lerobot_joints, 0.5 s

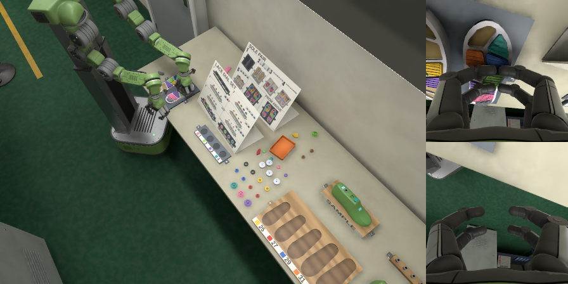R joints 17 -32 74 64 38 -135 53, 396 -349 68, -7 -18 -98, 92 -40 0, 36, tips 18 -26 131, 18 26 131, -18 26 130, -18 -26 131. L joints -35 28 25 42 153 113 -36, 501 -150 28, -9 -16 -98, 84 -55 2, 2, tips 18 10 127, 18 -9 126, -18 -9 130, -18 9 130. Torso joints 776. Base. Camera 996 -1274 1593, -15 46 -88, 98 17 -8
{"right_j1.pos": 17.4, "right_j2.pos": -32.2, "right_j3.pos": 73.6, "right_j4.pos": 64.0, "right_j5.pos": 38.4, "right_j6.pos": -134.8, "right_j7.pos": 52.9, "right_grip.pos": 28, "right_thumb_x.pos": 18.4, "right_thumb_y.pos": -25.7, "right_thumb_z.pos": 131.0, "right_index_x.pos": 18.4, "right_index_y.pos": 26.2, "right_index_z.pos": 130.7, "right_middle_x.pos": -18.4, "right_middle_y.pos": 25.6, "right_middle_z.pos": 130.5, "right_ring_x.pos": -18.4, "right_ring_y.pos": -26.1, "right_ring_z.pos": 130.6, "left_j1.pos": -34.5, "left_j2.pos": 27.5, "left_j3.pos": 24.6, "left_j4.pos": 41.9, "left_j5.pos": 153.4, "left_j6.pos": 113.5, "left_j7.pos": -35.6, "left_grip.pos": 2, "left_thumb_x.pos": 18.4, "left_thumb_y.pos": 9.5, "left_thumb_z.pos": 126.5, "left_index_x.pos": 18.4, "left_index_y.pos": -8.8, "left_index_z.pos": 125.9, "left_middle_x.pos": -18.4, "left_middle_y.pos": -9.0, "left_middle_z.pos": 130.4, "left_ring_x.pos": -18.4, "left_ring_y.pos": 9.1, "left_ring_z.pos": 130.3, "t1.pos": 776.3, "forward.pos": 0.0, "left.pos": 0.0, "turn_left.pos": 0.0}

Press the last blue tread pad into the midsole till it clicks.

{"right_j1.pos": 17.3, "right_j2.pos": -31.9, "right_j3.pos": 73.7, "right_j4.pos": 63.6, "right_j5.pos": 38.6, "right_j6.pos": -135.1, "right_j7.pos": 53.1, "right_grip.pos": 29, "right_thumb_x.pos": 18.4, "right_thumb_y.pos": -26.5, "right_thumb_z.pos": 131.0, "right_index_x.pos": 18.4, "right_index_y.pos": 25.8, "right_index_z.pos": 131.0, "right_middle_x.pos": -18.4, "right_middle_y.pos": 25.7, "right_middle_z.pos": 130.4, "right_ring_x.pos": -18.4, "right_ring_y.pos": -25.6, "right_ring_z.pos": 130.4, "left_j1.pos": -34.2, "left_j2.pos": 27.3, "left_j3.pos": 23.8, "left_j4.pos": 41.6, "left_j5.pos": 154.4, "left_j6.pos": 112.9, "left_j7.pos": -35.7, "left_grip.pos": 5, "left_thumb_x.pos": 18.4, "left_thumb_y.pos": 13.2, "left_thumb_z.pos": 129.6, "left_index_x.pos": 18.4, "left_index_y.pos": -10.9, "left_index_z.pos": 129.0, "left_middle_x.pos": -18.4, "left_middle_y.pos": -8.4, "left_middle_z.pos": 129.1, "left_ring_x.pos": -18.4, "left_ring_y.pos": 8.6, "left_ring_z.pos": 129.0, "t1.pos": 774.8, "forward.pos": 0.1, "left.pos": 0.0, "turn_left.pos": 0.0}
